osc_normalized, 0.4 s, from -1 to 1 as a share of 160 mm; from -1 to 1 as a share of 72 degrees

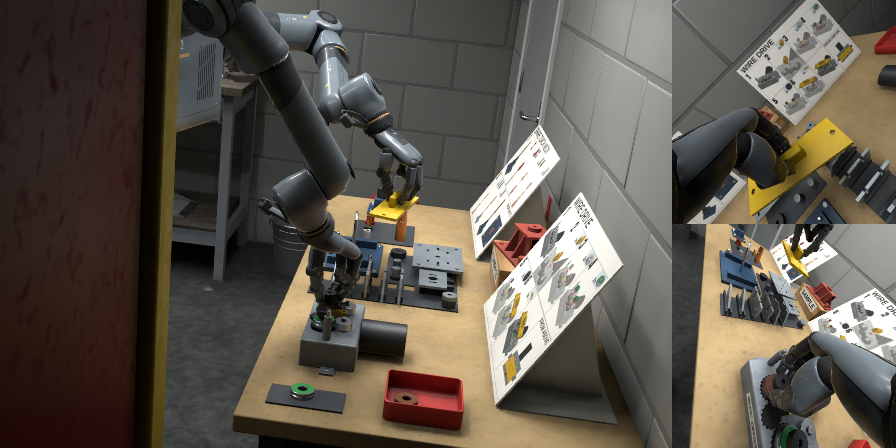R 483 -125 937, 1 0 -100, 49 87 0, 22, tips 18 27 123, 25 67 125, 6 64 125, -13 42 57. L 506 192 1045, 0 0 -100, -100 5 0, 7, tips 17 -34 123, 24 -58 125, 6 -57 124, -14 -43 56. Base. Camera 928 -1528 1534, -29 91 -30, 94 33 10

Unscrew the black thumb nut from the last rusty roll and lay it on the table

[-0.005, 0.002, 0.057, 0.003, 0.004, -0.362, 0.33, -0.005, -0.025, 0.001, 0.007, 0.033, 0.000, 0.000, 0.035, 0.000, 0.001, -0.008, 0.047, 0.000, 0.000, 0.000, 0.000, 0.000, 0.000, 1.00, 0.000, 0.000, 0.000, 0.000, 0.000, 0.000, 0.000, 0.000, 0.000, 0.000, 0.000, 0.000, 0.000, 0.000, 0.000]
